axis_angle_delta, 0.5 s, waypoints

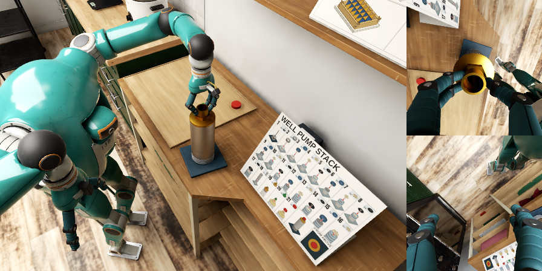R 254 -360 1135, 0 -1 -100, 0 100 -1, 126, tips 0 -75 146, 12 74 147, -12 74 147. L 480 68 1090, 1 -1 -100, -75 -66 0, 33, tips 0 26 145, 12 -24 146, -12 -25 146. Base. Camera 557 -613 1730, -7 66 -75, 99 10 -1

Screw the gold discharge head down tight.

right position: 0.0 0.0 0.0
left position: -0.2 0.2 0.0; rotation: 0.01 -0.01 -1.00 63.4; gripper: 1.8; thumb: 0.0 -2.1 -0.8; index: 0.0 1.5 -0.5; middle: 0.0 1.7 -0.5
base: 0.0 0.0 0.0
